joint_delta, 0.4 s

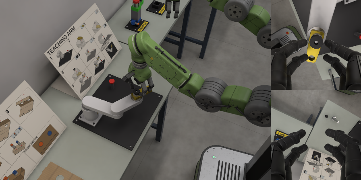R joints 16 23 75 17 117 151 -6, 587 -346 307, 1 -1 -100, -30 95 -2, 39, tips 18 -28 146, 18 27 147, -18 27 146, -18 -27 147. L joints -13 34 27 56 68 -158 -128, 616 74 215, 0 0 -100, 87 -49 0, 34, tips 19 25 146, 18 -25 146, -18 -24 146, -18 25 146. Torso joints 832. Base. Camera 417 774 1155, 18 -58 -80, -95 -30 0

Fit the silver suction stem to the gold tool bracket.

R381250564654477295407508t500496500i500504500m500505500r500496500 L577475619425548441585499t500500500i500499500m500499500r500500500 B500500500
